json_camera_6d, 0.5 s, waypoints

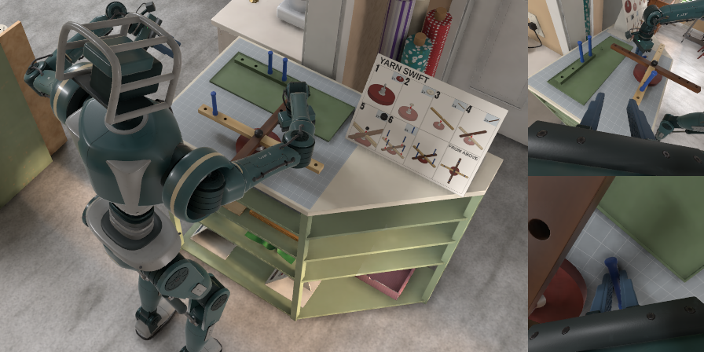R 105 -119 2039, 2 65 76, 95 -24 18, 13. L -286 -405 1981, 81 47 36, -21 80 -57, 38. Base. Camera 1598, 1 -58 -81
{"right": {"position": [0.105, -0.119, 2.039], "rotation": [-0.301, -0.720, 0.625, 0.954, -0.239, 0.183], "gripper": 0.013}, "left": {"position": [-0.286, -0.405, 1.981], "rotation": [0.554, -0.381, -0.740, -0.209, 0.797, -0.567], "gripper": 0.038}, "base": [0.000, 0.000, 0.000]}

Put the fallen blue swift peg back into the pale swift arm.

{"right": {"position": [0.111, -0.188, 1.906], "rotation": [-0.365, -0.851, 0.378, 0.921, -0.270, 0.281], "gripper": 0.012}, "left": {"position": [-0.286, -0.405, 1.981], "rotation": [0.554, -0.381, -0.740, -0.209, 0.797, -0.567], "gripper": 0.038}, "base": [0.000, 0.000, 0.000]}
